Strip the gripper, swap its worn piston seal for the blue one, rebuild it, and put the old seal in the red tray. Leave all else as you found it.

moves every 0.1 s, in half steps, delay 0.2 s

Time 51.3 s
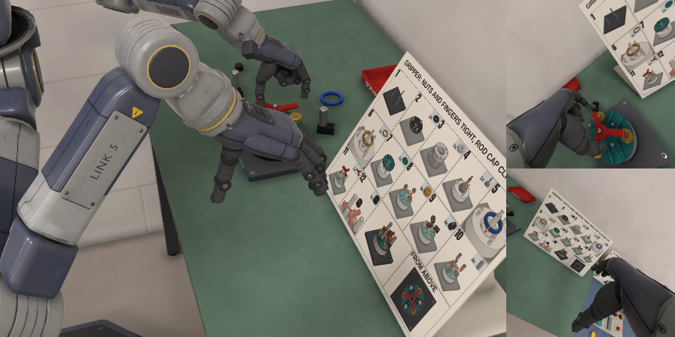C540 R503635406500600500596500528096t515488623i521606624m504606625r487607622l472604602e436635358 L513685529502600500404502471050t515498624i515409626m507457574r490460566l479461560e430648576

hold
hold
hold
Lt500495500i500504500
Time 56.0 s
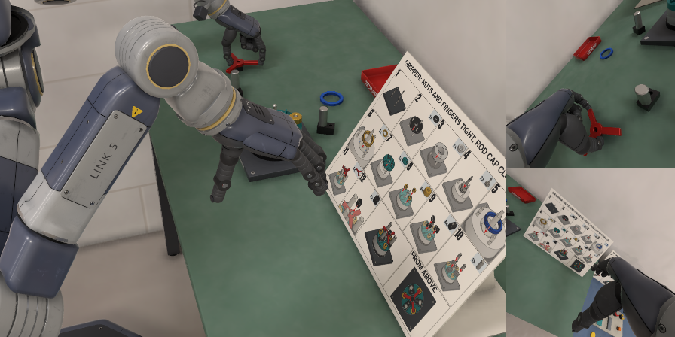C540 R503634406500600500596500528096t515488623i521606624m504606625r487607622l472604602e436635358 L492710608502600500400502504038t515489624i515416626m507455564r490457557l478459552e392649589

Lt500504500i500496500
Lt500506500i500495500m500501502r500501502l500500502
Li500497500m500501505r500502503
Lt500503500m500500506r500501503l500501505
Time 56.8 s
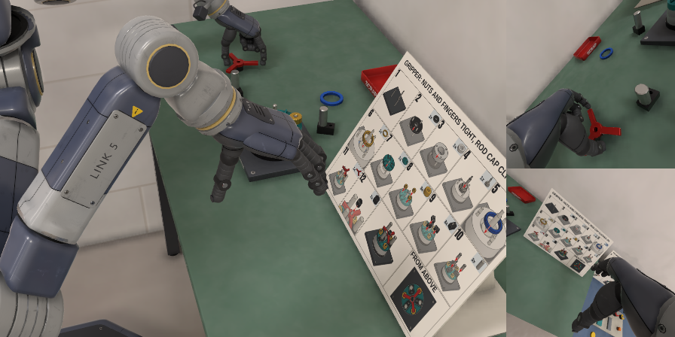C540 R503634406500600500596500528096t515488623i521606624m504606625r487607622l472604602e436635358 L492710608502600500400502504048t515497624i515411626m507456570r490459561l478460556e392649589

Lr500500502
L499488498m500500501l501500501
L499468498r500499502l501501502
L500456484500502500500t500491500i500507500
L504454455500506500500t500487500i500511500e495480512
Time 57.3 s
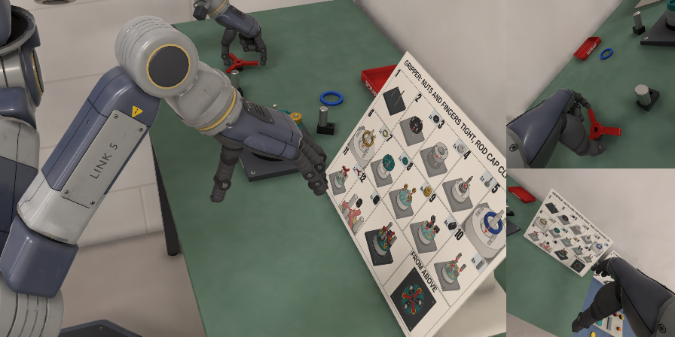C540 R503634406500600500596500528096t515488623i521606624m504606625r487607622l472604602e436635358 L492710608502600500400502504048t515497624i515411626m506456574r490461565l478460558e392649589

L508458428500510500500t500488500i500511500
L510462409501514502500t500489500i500511500
L513468399500516503500t500501500i500502500
L513470396498516501500t500495500i500506499m500500498r500500498l500500498e519492505
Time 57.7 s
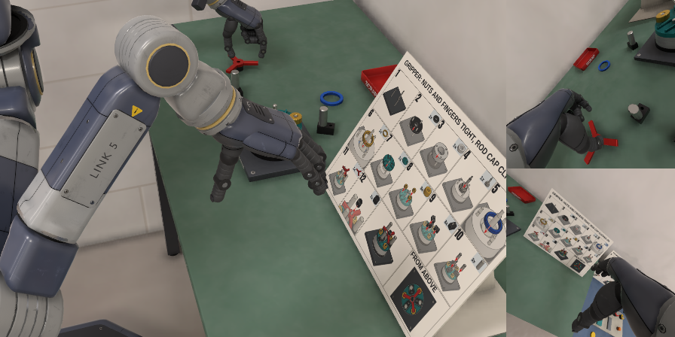C540 R503634406500600500596500528096t515488623i521606624m504606625r487607622l472604602e436635358 L494700599502600500400502508033t515486624i515420626m506456574r490460566l479461560e391645591

L511470397500514500500t500498500m501500500r499500500l500500499e524492504
L513470399500514500500i500504500m500500501e530494501
L513472399500516500500i500501500m500500501r500500501l500500501e538494499
L511472397500516500500t500495499i500505499m500500499r500499499l500500499e544490500
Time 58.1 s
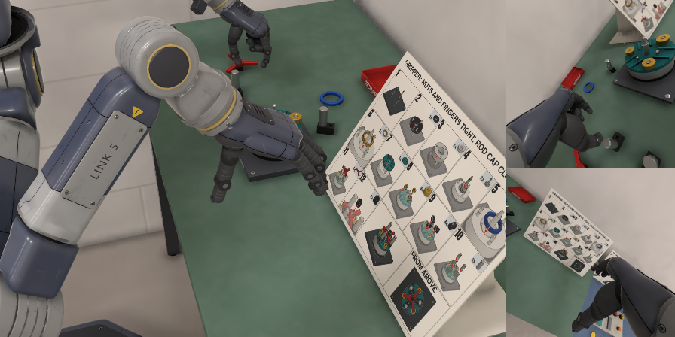C540 R503635406500600500596500528096t515488623i521606624m504606625r487607622l472604602e436635358 L497693577501600500402501520025t515481624i515427625m506456573r490460565l479461559e394644592

L513472396498514501500t500499500i500501500m500500499r501500500l500500501
L514472398498514501500t500495499i500505499m500500499r500500499l501500499
L513472399500516500500t500501501i500498501m500500501r500500501l501500501
L511476397500516500500e565488485
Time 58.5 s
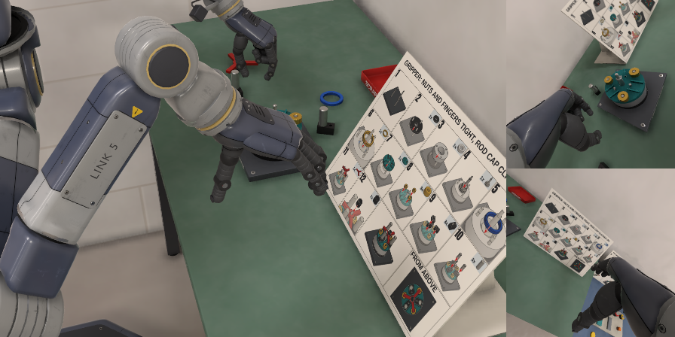C540 R503634406500600500596500528096t515488623i521606624m504606625r487607622l472604602e436635358 L500687555500600500405500531019t515478624i515431625m506456573r490460565l478461559e403642592

L511492400500514500500e562492480
L511516406500514500500e557506471
L509532420499512498500e544516469
L506540438499508498500
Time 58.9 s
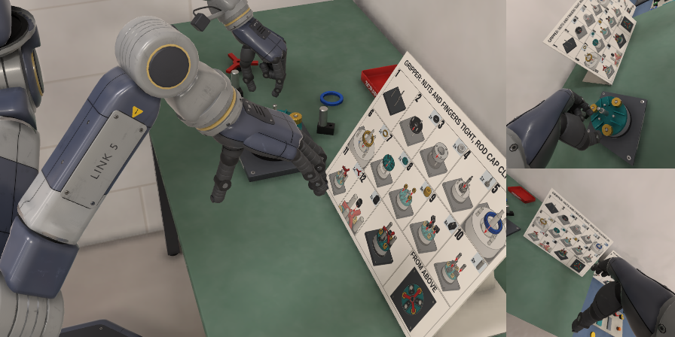C540 R503634406500600500596500528096t515488623i521606624m504606625r487607622l472604602e436634358 L504683532500600501409500541021t515479625i515429626m506457574r490460566l479461560e417640589

L502532462499506498500
L500518484
L497504497
hold
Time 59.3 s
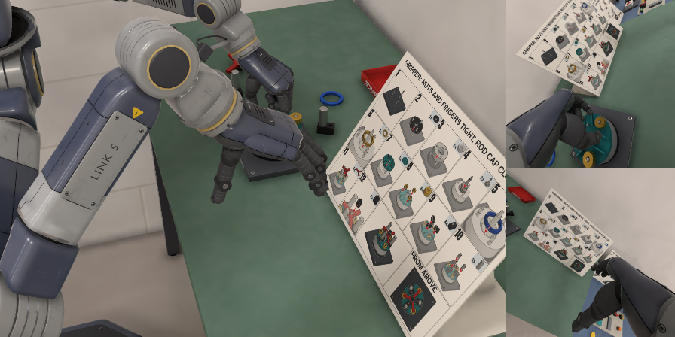C540 R503635406500600500596500528096t515488623i521606624m504606625r487607622l472604602e436635358 L506690518500600500412500548021t515479625i515429626m506457574r490460566l479461560e424644583

hold
L498500501
hold
hold
hold
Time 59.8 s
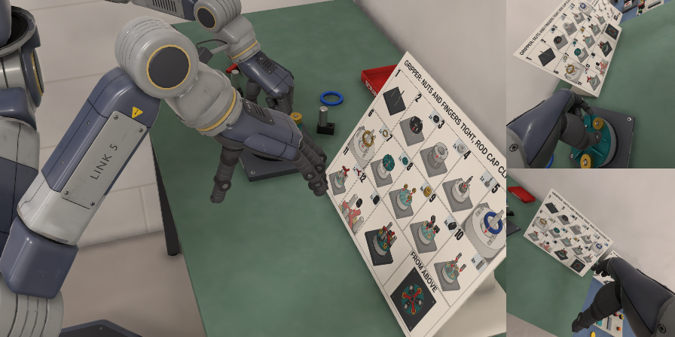C540 R503635406500600500596500528096t515488623i521606624m504606625r487607622l472604602e436635358 L506691518500600500412500548021t515479625i515429626m506457574r490460566l479461560e424645582

L497510500
L497522500
L498522501
L498514501500500500500
L498508501
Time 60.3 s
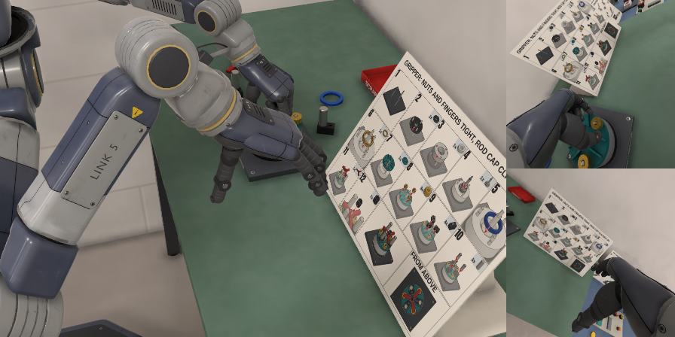C540 R503635406500600500596500528096t515488623i521606624m504606625r487607622l472604602e436635358 L506694517500600500412500548021t515479625i515429626m506457574r490460566l479461560e424646582

hold
hold
Lt500494500i499505500
Lt500493500
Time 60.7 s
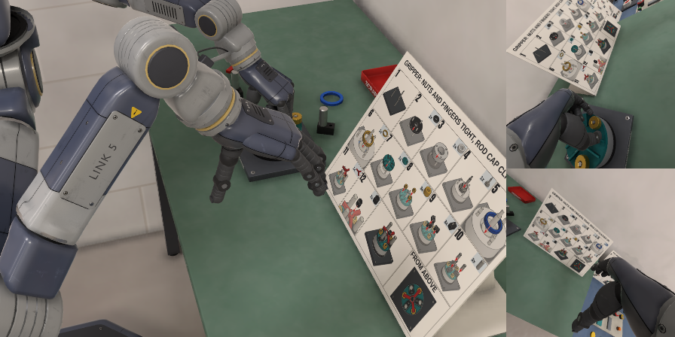C540 R503634406500600500596500528096t515488623i521606624m504606625r487607622l472604602e436635358 L506695517500600500412500548021t515479625i515429626m506457574r490460566l479461560e424646581

Li500506500
Lt500492499i500507500
Lt501492499i501502499
Lt500494499i500501499
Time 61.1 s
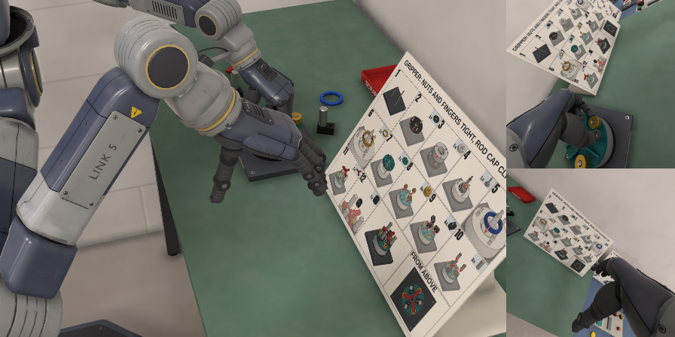C540 R503635406500600500596500528096t515488623i521606624m504606625r487607622l472604602e436635358 L506695518500600500412499548015t514474625i515433626m506457574r490460566l479461560e424646581

L496498501t501496499i501506499
Lt501490497i502514497m500500498r500500498l500500498
Lt501484495i503521494m500500497r500500497l500500497
Lt501483494i503522492m500500497l501500497
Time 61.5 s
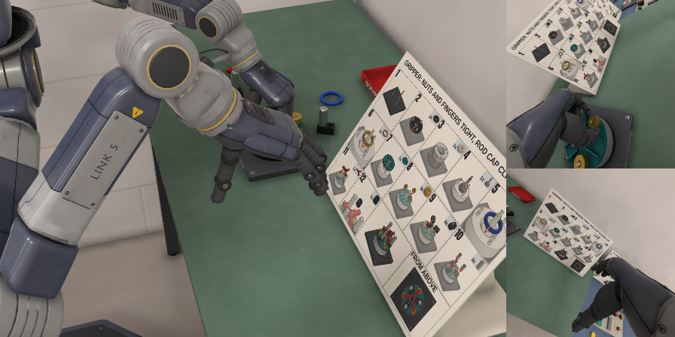C540 R503634406500600500596500528096t515488623i521606624m504606625r487607622l472604602e436635358 L506696518500600500412500548011t515471624i515434626m506456574r490460566l479461560e424647581

Lt501482495i503521493m500500497r500500497l501500497
Lt501482494m500500497r500500497
Lm500500497l500500498
Lm500500497r500500497l500500498
hold
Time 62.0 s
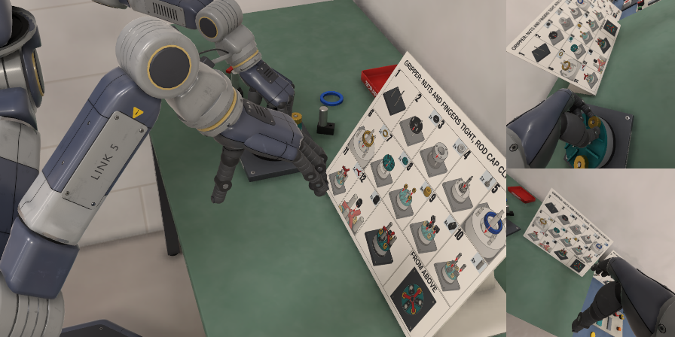C540 R503635406500600500596500528096t515488623i521606624m504606625r487607622l472604602e436635358 L506696517500600500412500548009t515470624i515436626m507456570r490460563l479461556e424647581

L497498500500496500500m500500497r500499497l500499498
L497498500500478500500
L497498500500460500500m500500497r500499498l500499498
L496498501500450500500e503522479
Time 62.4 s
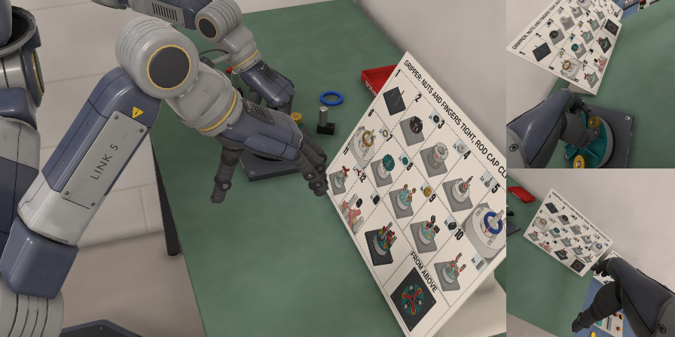C540 R503635406500600500596500528096t515488623i521606624m504606625r487607622l472604602e436635358 L506696517500600500411500545009t515470624i515436626m507456566r490460559l479460553e424647581

L497498503500448500500t504483495m500499498r499499498l500499499
L498498501500448500500
L497498503500450500500
L496498501502470499500r500498499l500499499
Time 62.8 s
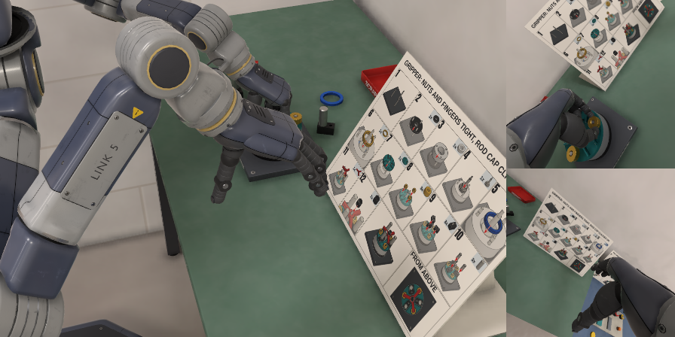C540 R503635406500600500596500528096t515488623i521606624m504606625r487607622l472604602e436635358 L506696517500600500400500509009t513470624i515436626m507456564r490459557l478459551e424652577

L496498501503490500500
hold
L497498503500500500500
Lt503487496i503515495
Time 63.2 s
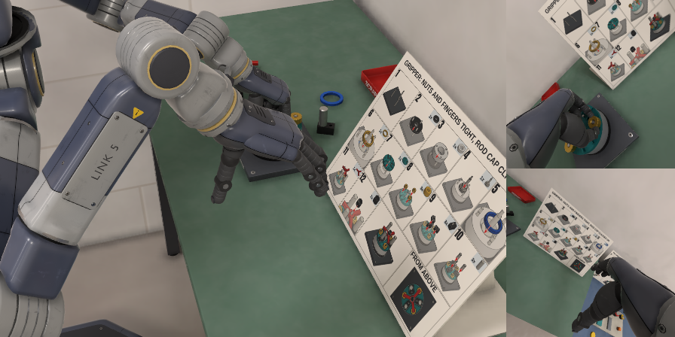C540 R503635406500600500596500528096t515488623i521606624m504606625r487607622l472604602e436635358 L506696517500600500400500490010t514470624i515436626m507455563r490457556l478458551e425656572

Lt501495499i501505499
Lt500501500i500499500
Lt499502500i499498500
Lt499503500i499497500
Lt500504500i500497500
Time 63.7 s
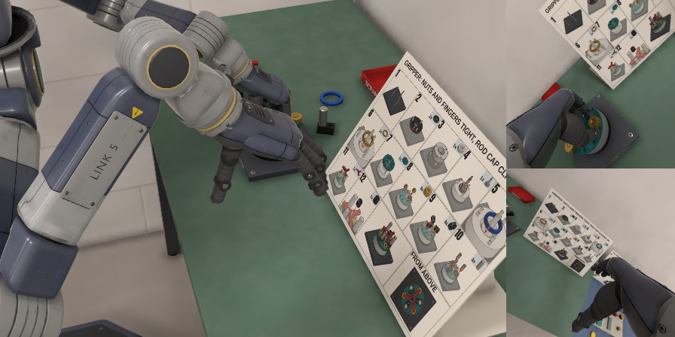C540 R503635406500600500596500528096t515488623i521606624m504606625r487607622l472604602e436635358 L506696518500600500400500490012t514471624i515434626m507455563r490457556l478458550e426656572

Lt500505500i500495499m500502503r500502504l500502504
Lt501504500i500497499m500501506l500501503
Lt501502500m500502508r500502507l501502506
Lm499500506l501501502
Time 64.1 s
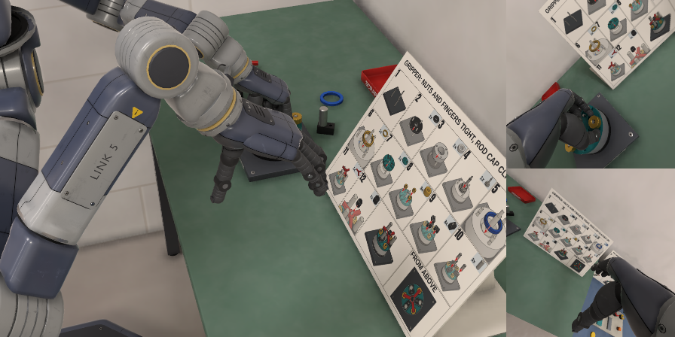C540 R503635406500600500596500528096t515488623i521606624m504606625r487607622l472604602e436635358 L506696518500600500400500490018t514476624i515430625m507456565r490458558l478459552e426656572

L500498500t500505500i500495500m499500505r500500502l501502503
L508496501501500494500t500506500i500492500r500500502l501501503
L516494500501502489500i500492500r500500502e503496503
L519496492501506492500i500492501m500499501
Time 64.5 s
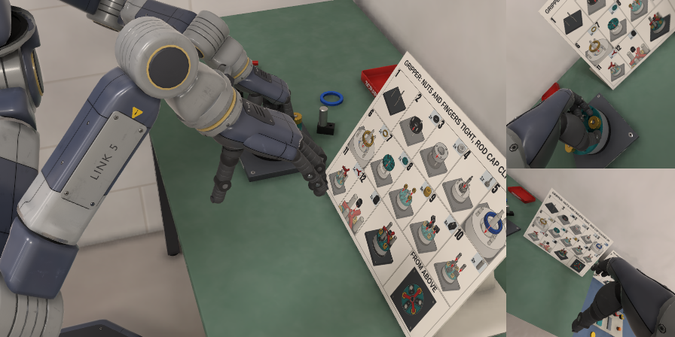C540 R503635406500600500596500528096t515488623i521606624m504606625r487607622l472604602e436635358 L506696517500600500400500491020t515478624i515429625m506457572r490459563l479461556e426655572

L523498484499508496500i500499500r500500502l500500501
L523500484499510498500i500502500m500500501
L528500490500512500500t502494500r500501501
L538496499500512500500t501491500
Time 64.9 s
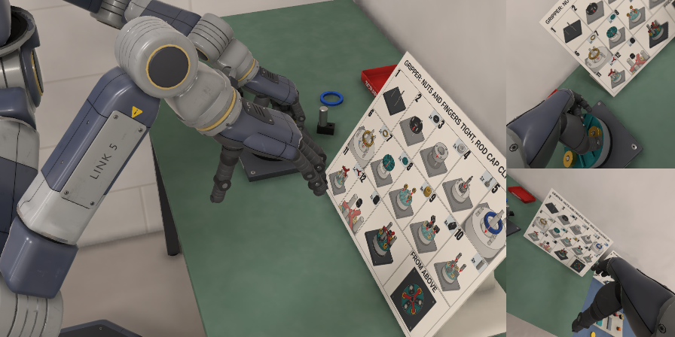C540 R503634406500600500596500528096t515488623i521606624m504606625r487607622l472604602e436635358 L511695515505600500400505495035t514489624i515421625m506456574r490459565l479462559e428654572

L543494511499512498500t499489500
L526494538500510497500t497491499
L499498552499512498500t498498500e475488533
L467498535499512498500t499502500
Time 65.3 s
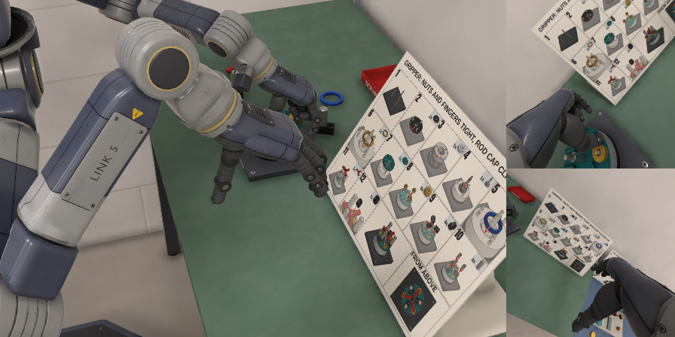C540 R503635406500600500596500528096t515488623i521606624m504606625r487607622l472604602e436635358 L520694515505600500400505504026t516481625i515423625m506457575r490460566l479462559e433651571

L447496505500512500500
L452502480500512500500
L470506467500512500500
L488506463500510500500t503502500
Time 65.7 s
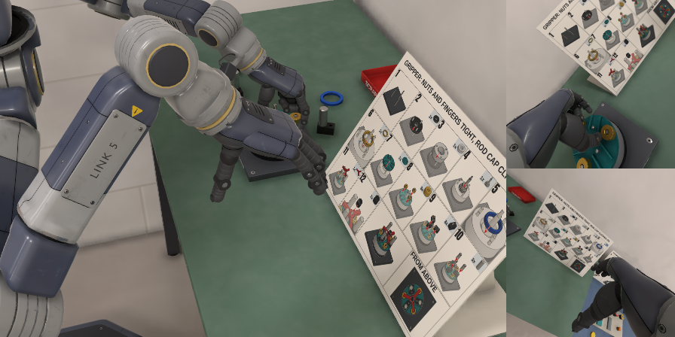C540 R503634406500600500596500528096t515488623i521606624m504606625r487607622l472604602e436635358 L513694521506600499401506513027t514481624i515423625m506457575r490460566l479462559e426651577

L500504466498510501500
L512502474498510501500t508497500
L524498482500508500500t507494500
L538496489t504491500e534480490
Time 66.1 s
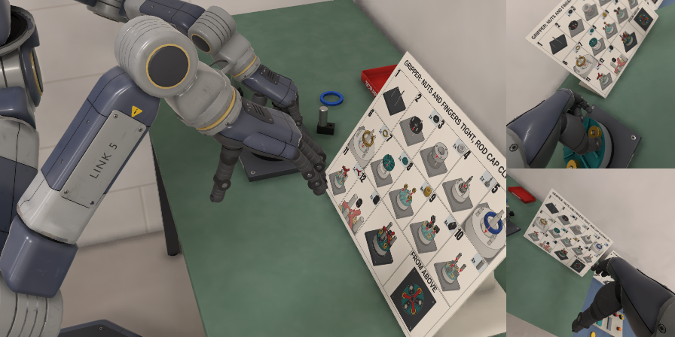C540 R503634406500600500596500528096t515488623i521606624m504606625r487607622l472604602e436635358 L510695515505600499402505520034t511488624i515423625m506457575r490460566l479462559e426652576

L545494502t500490500e532478492
L534494532t498494500e509484505
L510496554t497499500e484494521
L474496544t497502500e465504526
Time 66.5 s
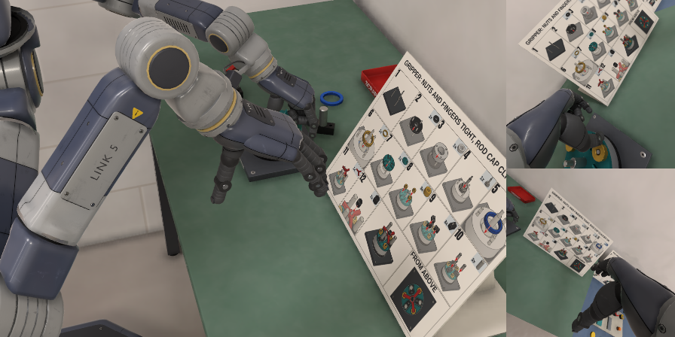C540 R503635406500600500596500528096t515488623i521606624m504606625r487607622l472604602e436634358 L519695513505600499403505524026t519481624i515423625m506457575r490460566l479462559e432648574

L447498515e458514522
L451502488e471516506
L467506473500500500500t500502500e491514495
L486506467t503503500
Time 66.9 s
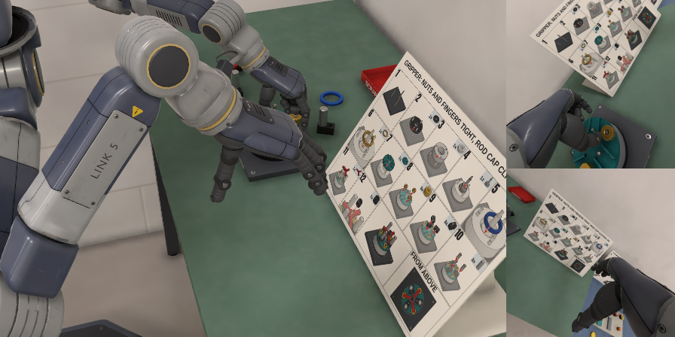C540 R503634406500600500596500528096t515488623i521606624m504606625r487607622l472604602e436635358 L514694520505600499403506524026t515481624i515423625m506457575r490460566l479462559e426649578

L499506467t506502501
L511506473t508499501
L522504479t509495501
L538498489t507491500
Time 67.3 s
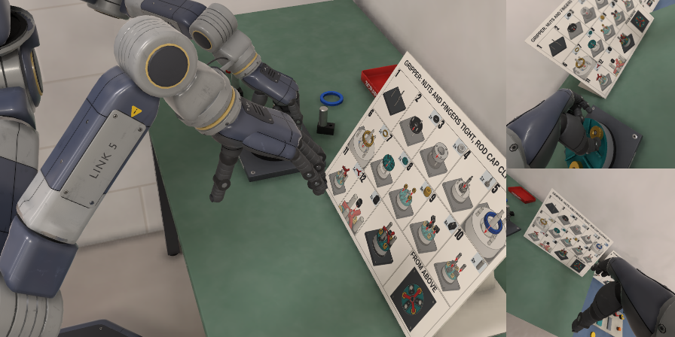C540 R503634406500600500596500528096t515488623i521606624m504606625r487607622l472604602e436635358 L510694515505600499403505524033t509488624i515423625m506457575r490460566l479462559e426651577

L547494503t503489499
L534496532t499491499
L510498554t497497500e487488521
L476496543t496501500
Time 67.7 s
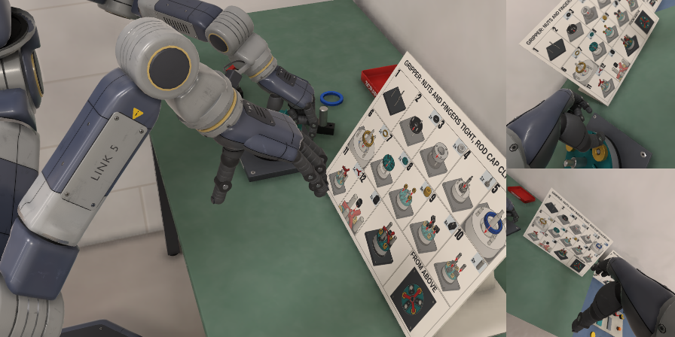C540 R503635406500600500596500528096t515488623i521606624m504606625r487607622l472604602e436635358 L519694513505600499403505524027t520482624i515423625m506457575r490460566l479462559e432649574

L449496516t496503500
L450502489
L466506471
L485506466t502504501
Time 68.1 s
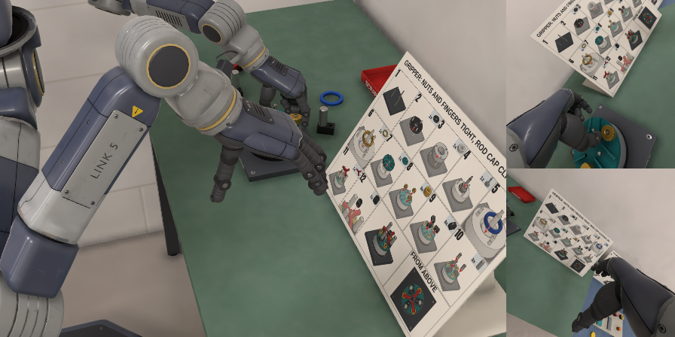C540 R503634406500600500596500528096t515488623i521606624m504606625r487607622l472604602e436635358 L513694520506600498403506523025t514480624i515423625m506457575r490460566l479462559e426649578

L499506467t506503501
L511506473t508499501
L525504480t508495501
L538496489t505491500e534484488
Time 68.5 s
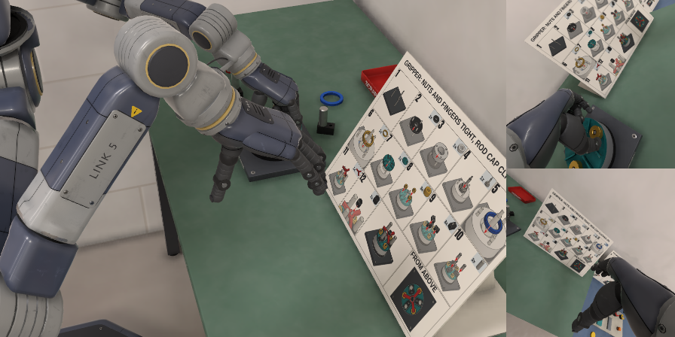C540 R503634406500600500596500528096t515488623i521606624m504606625r487607622l472604602e436635358 L510695514505600499403505524035t512490624i515423625m506457575r490460566l479462559e425651577

L545494502t501489500
L534494532t498491499
L510496554t497496499
L476498543t497501500
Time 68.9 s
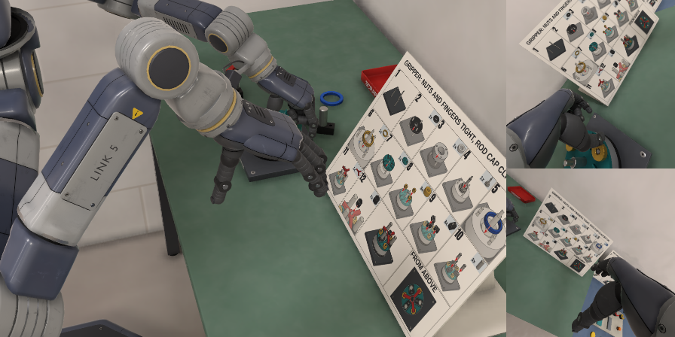C540 R503635406500600500596500528096t515488623i521606624m504606625r487607622l472604602e436635358 L519695513505600499403505524027t519482625i515423625m506457575r490460566l479462559e432649574

L449498516t497503500
L451502488e474512509
L466506471
L485506466t503503500
